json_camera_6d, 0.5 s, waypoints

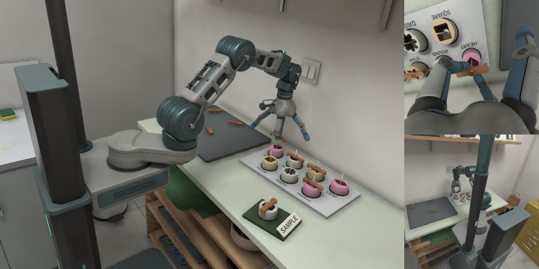R 311 -3 1312, -3 88 47, 37 -43 82, 20, tips 0 -19 157, 112 0 148, 0 20 157, -112 0 148. Base. Camera 713, 3 -88 -47
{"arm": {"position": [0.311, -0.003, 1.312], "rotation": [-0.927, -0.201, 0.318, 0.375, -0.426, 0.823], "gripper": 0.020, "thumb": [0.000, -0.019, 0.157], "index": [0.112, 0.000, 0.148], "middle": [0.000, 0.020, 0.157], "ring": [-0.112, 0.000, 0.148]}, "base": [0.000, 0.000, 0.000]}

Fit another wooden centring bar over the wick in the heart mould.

{"arm": {"position": [0.310, 0.032, 1.330], "rotation": [-0.937, -0.189, 0.293, 0.347, -0.431, 0.833], "gripper": 0.005, "thumb": [0.000, -0.017, 0.156], "index": [0.113, 0.000, 0.147], "middle": [0.000, 0.016, 0.156], "ring": [-0.113, 0.000, 0.147]}, "base": [0.000, 0.000, 0.000]}
